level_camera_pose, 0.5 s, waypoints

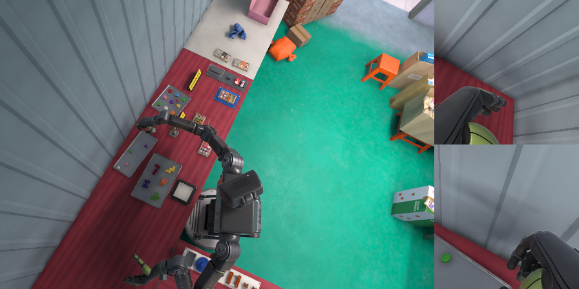R -248 1636 646, -16 95 -27, -93 -5 36, 13, tips 17 27 107, 17 67 108, 6 43 74, -10 40 66, -22 39 59. L -200 1337 -132, -90 18 39, 29 -42 86, 96, tips 15 12 123, 21 -106 124, 4 -106 125, -13 -107 122, -28 -104 102. Base. Camera 1761, 13 93 33, 99 -14 0
R438909412484595473407495536013t500500500i500500500m500500500r500500500l500500500 L450834217410518539529458586096t500500500i500500500m500500500r500500500l500500500 B500500500

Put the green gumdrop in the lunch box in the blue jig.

R415934388491599493404494527012i500499500 L450834217410517539529458586096
